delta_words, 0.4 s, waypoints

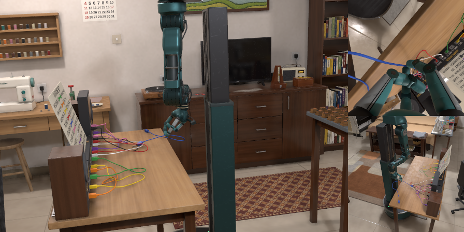R -61 570 2007, -59 74 -32, -66 -67 -35, 16, tips 0 30 106, 8 5 153, -9 5 153. Base. Camera 628, -1 23 97, 100 5 0

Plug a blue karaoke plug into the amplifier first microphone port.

R left 1 up 1 tipaway 0 close 15t500500499i498499499m503498498 B500500500
